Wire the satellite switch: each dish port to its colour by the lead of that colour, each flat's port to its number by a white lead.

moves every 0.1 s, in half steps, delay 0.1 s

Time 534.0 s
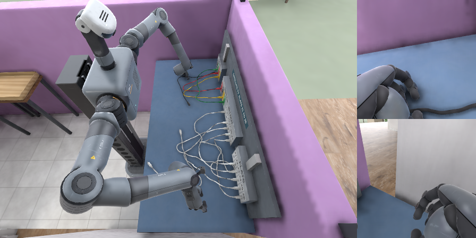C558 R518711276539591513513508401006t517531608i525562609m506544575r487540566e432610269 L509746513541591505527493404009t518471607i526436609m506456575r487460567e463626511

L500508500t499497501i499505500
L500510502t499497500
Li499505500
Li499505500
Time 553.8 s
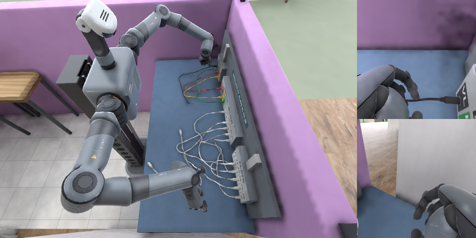C558 R518711276539591513513508401006t517531608i525562609m506544575r487540566e432610269 L548717512542590488547467418009t518471608i526436609m506456575r487460567e468622508

L431486420510544502500
L434492419510544500500
L434496417511546498500e468478508
L436498417511546498500
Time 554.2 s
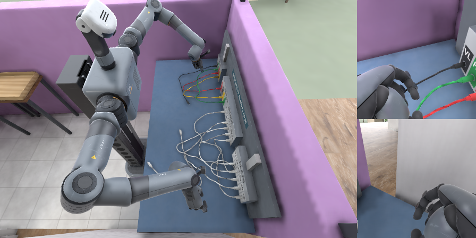C558 R518711276539591513513508401006t517531608i525562609m506544575r487540566e432610269 L532714495537591482517474405008t518471608i526436609m506456575r487460567e457615513

R498502500 L436502415511544498500
L436508415511544496500
L438516415509546496500
L442522416509546494500
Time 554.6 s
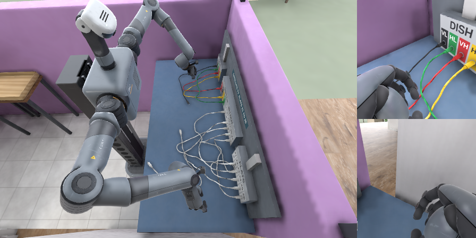C558 R518711276539591513513508401006t517531608i525562609m506544575r487540566e432610269 L519715477533592478484482403008t518471608i526436609m506456575r487460567e453612514

L444530416509546494500
L446540421507544493500e546522484
L450558430505540493500
L460570440505534493500
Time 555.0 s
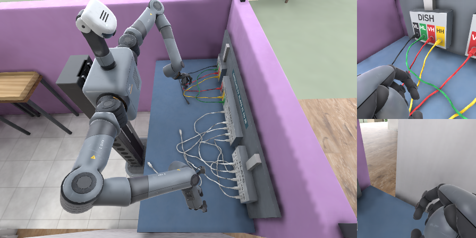C558 R518711276539591513513508401006t517531608i525562609m506544575r487540566e432611269 L506722459530592473451490413008t518471608i526436609m506456575r487460567e459616512

L475570461503520494500
L489558484e553534467
L496534497e537508474
hold
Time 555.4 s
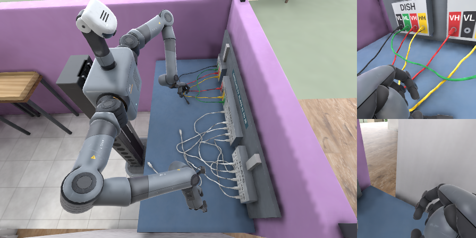C558 R518711276539591512513508401006t517531608i525562609m506544575r487540566e432611269 L502735452529591471441493420008t518471608i526436609m506456575r487460567e472627506

hold
hold
L508514487500502500500
L517530475500504500500
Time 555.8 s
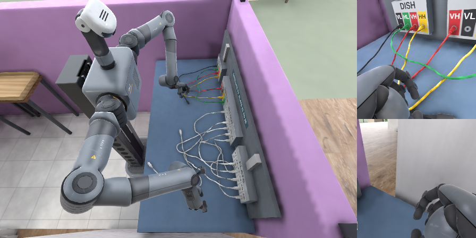C558 R518711276539591513513508401006t517531608i525562609m506544575r487540566e433610269 L502735452529591471441493420008t518471608i526436609m506456575r487460567e474627504

L517544475e537532466
L513550482e542526459
L508540491e535514466
L502522498e523502476
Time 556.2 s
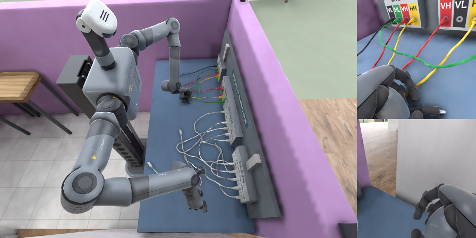C558 R518711276539591513513508401006t517531608i525562609m506544575r487540566e432610269 L505744447529591470440493421008t518471608i526436609m506456575r487460567e481633497

L498510502
L498508502
hold
Lt499500500r500499500
Lt499499500i500502500
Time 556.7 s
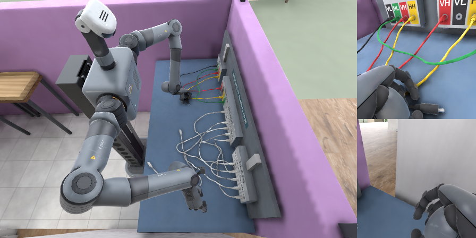C558 R518711276539591513513508401006t517531608i525562609m506544575r487540566e432610269 L505746447529591471439494421008t518471607i526436609m506456575r487460567e484634494

Lt499496500i499505500
hold
Li500505500
Li500505500
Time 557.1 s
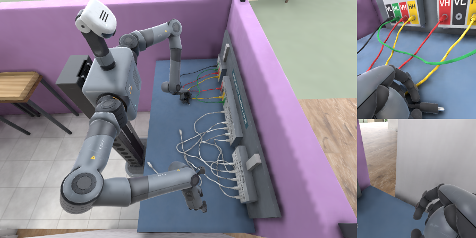C558 R518711276539591513513508401006t517531608i525562609m506544575r487540566e432610269 L505746447529591471439494421003t517468607i525440609m506456575r487459567e484634494

Lt500498500i500505500
Lt500498501i500505500
Lt500497501i500503500
Lt500496501i500499500
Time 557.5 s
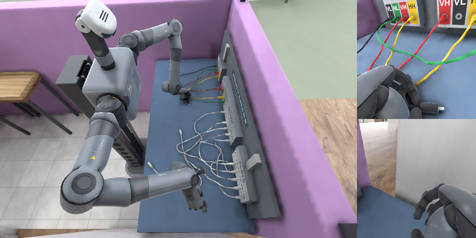C558 R518711276539591513513508401006t517531608i525562609m506544575r487540566e432610269 L505746447529591471439494421000t517466607i525446609m506456575r487459567e484634494

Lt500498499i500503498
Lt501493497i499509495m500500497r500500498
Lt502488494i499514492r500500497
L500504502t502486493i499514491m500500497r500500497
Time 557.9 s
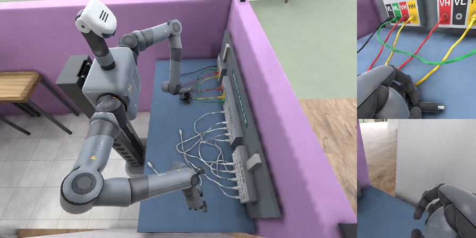C558 R518711276539591513513508401006t517531608i525562609m506544575r487540566e432610269 L505746447529591471439494421000t518465607i524447608m506456573r487459566e484634494

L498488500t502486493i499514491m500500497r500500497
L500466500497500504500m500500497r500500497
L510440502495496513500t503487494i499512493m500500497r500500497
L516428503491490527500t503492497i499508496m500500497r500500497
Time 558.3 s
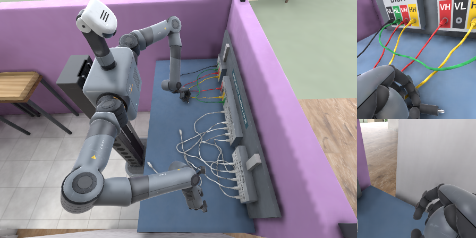C558 R518711276539591513513508401006t517531608i525562609m506544575r487540566e432610269 L505741447526592470440491420000t515464607i524449608m506456569r487459562e483630495

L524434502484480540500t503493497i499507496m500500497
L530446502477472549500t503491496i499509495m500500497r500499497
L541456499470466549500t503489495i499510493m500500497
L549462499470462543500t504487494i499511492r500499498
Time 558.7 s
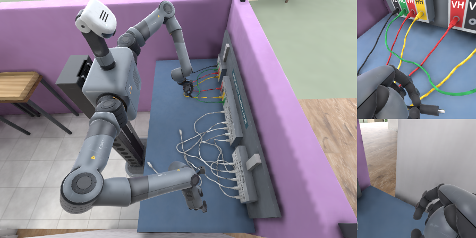C558 R518711276539591513513508401006t517531608i525562609m506544575r487540566e432610269 L510727447505592461460466415000t515464607i524449609m506456566r487458558e476614501

L559468501471454533500t505486493i499513491m500499498r500499498
L564474504478446522500t505485492i499514490
L569482503488440510500
L571490501502436498500t505485493e534500470
